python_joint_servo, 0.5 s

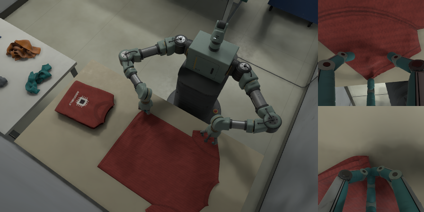R joints 88 47 -92 110 -126 105 92, 470 -232 39, 0 1 -100, -46 89 0, 0, tips 0 -6 143, 6 3 143, -5 3 143. L joints 97 50 -108 122 -120 92 -26, 411 231 25, 0 0 -100, 34 -94 0, 80, tips 0 48 147, 42 -24 147, -41 -24 147. Torso joints 259. Base. Camera 1041 162 1506, -39 -20 -90, -50 87 2
right.servo_j([1.531, 0.826, -1.604, 1.913, -2.198, 1.830, 1.607])
right.gripper.move(0.000)
right.move_thumb(0.000, -0.006, 0.143)
right.move_index(0.006, 0.003, 0.143)
right.move_middle(-0.005, 0.003, 0.143)
left.servo_j([1.693, 0.875, -1.879, 2.138, -2.102, 1.613, -0.446])
left.gripper.move(0.080)
left.move_thumb(0.000, 0.048, 0.147)
left.move_index(0.042, -0.024, 0.147)
left.move_middle(-0.041, -0.024, 0.147)
torso.move(0.259)
base.move(0.000, 0.000, 0.000)

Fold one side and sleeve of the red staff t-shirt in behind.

right.gripper.move(0.017)
right.move_thumb(0.000, 0.011, 0.133)
right.move_index(-0.017, -0.010, 0.124)
right.move_middle(0.017, -0.009, 0.125)
left.servo_j([1.669, 0.875, -1.887, 2.134, -2.121, 1.595, -0.436])
left.move_index(0.041, -0.024, 0.146)
left.move_middle(-0.041, -0.024, 0.146)
